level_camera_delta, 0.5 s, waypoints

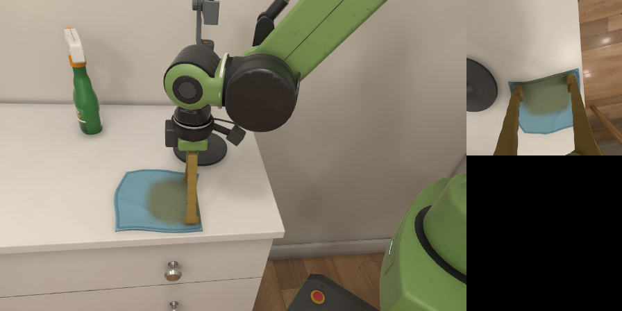R -36 478 450, 0 100 0, 13 0 -99, 96. Camera 491, 7 63 77, 99 -10 0

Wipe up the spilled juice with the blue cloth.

R529502504500498500500
